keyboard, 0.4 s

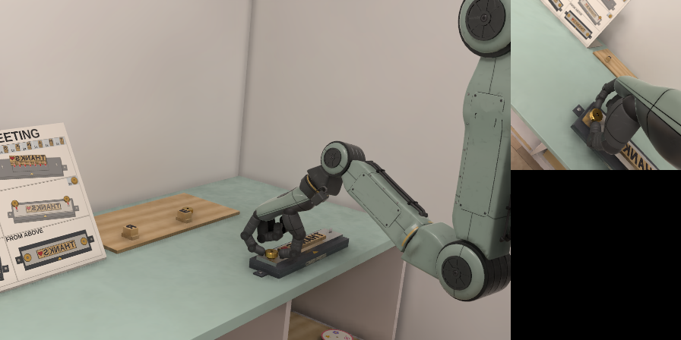R 82 555 1382, 0 100 0, -92 0 40, 15, tips 18 32 129, 29 78 130, 8 54 76, -14 51 67. Base. Camera 585, 2 26 97, 100 -8 0

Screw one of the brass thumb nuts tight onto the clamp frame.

> a2 w1 q23 thumb 1 2 0 index -3 1 0 middle 0 -1 8 ring 1 -3 7
